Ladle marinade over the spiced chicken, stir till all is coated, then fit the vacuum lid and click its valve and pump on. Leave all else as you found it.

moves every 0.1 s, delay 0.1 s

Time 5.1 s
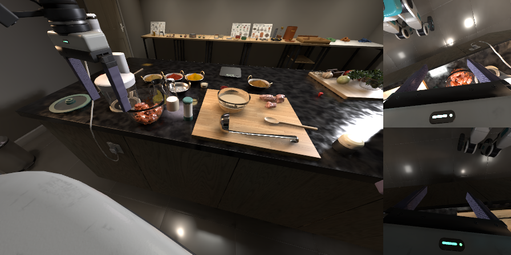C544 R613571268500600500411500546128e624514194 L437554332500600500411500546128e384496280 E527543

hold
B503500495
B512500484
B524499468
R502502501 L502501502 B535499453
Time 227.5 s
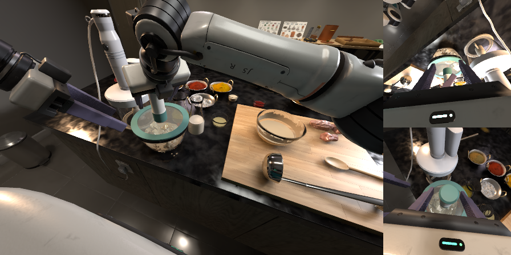C544 R469558340469577556587500549085e560524279 L448559317541584536434500576075e364539258 E520544

R505490492 L490498500
R506485488 L486497500
R508480485 L483497499
R510477483 L481497499e499507487
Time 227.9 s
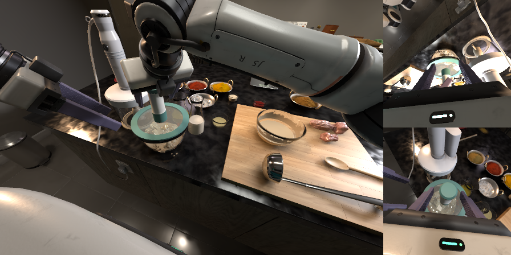C544 R471553335469577556587500549085e563520278 L443558317541584536434500576075e363540253 E520544

R511476482 L481496499
R512478482500501500500 L481496499
R516482481500503500500 L481497500
R521487480500504500500 L481497500
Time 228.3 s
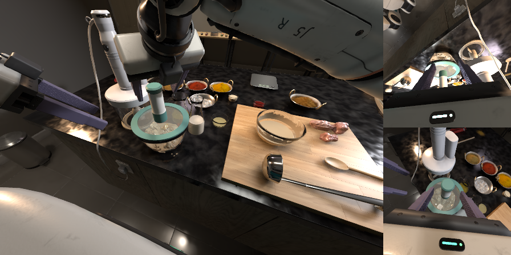C544 R476543328469576557588500548085e568515276 L434556317541584536434500576075e363543248 E520544

R527492479499506500500 L482497499
R532496478499508500500 L484497499
R534498478500509500500 L489498500
R535499478499509500500 L493499500
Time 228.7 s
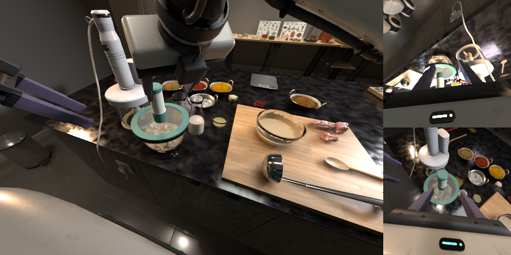C544 R491540317476576560593500537085e578513272 L426555317541584536435500576075e363544245 E520544

R533499478499509499500 L497499500
R530499480499508499500
R522500486499506500500
R514500492499504500500
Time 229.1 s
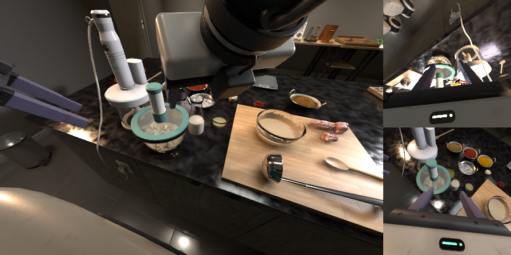C544 R502539309482576562596500527085e586511268 L425555317541584536434500575075e363544245 E520544

R507501496
hold
hold
hold
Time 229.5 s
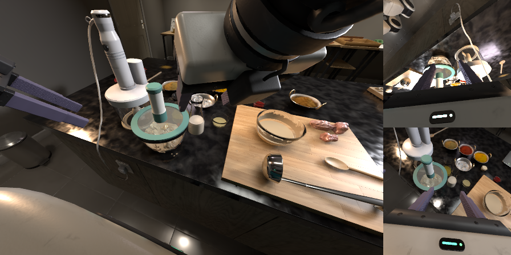C544 R505539308484577562597500525085e587511268 L426555317541584536434500575075e363544245 E520544

hold
hold
hold
hold
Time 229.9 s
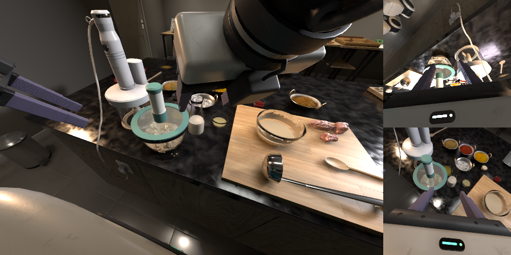C544 R505539308484577562597500525085e587511268 L426555317541584536434500575075e363544245 E520544

hold
hold
hold
hold
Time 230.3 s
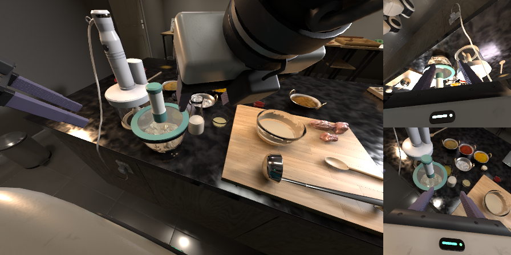C544 R505539308484577562597500525085e587511268 L426555317541584536434500575075e363544245 E520544

hold
hold
hold
hold
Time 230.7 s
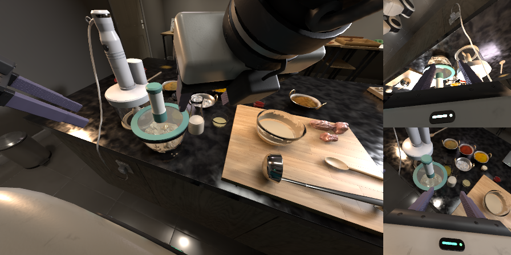C544 R505539308484577562597500525085e587511268 L426555317541584536434500575075e363544245 E520544

done
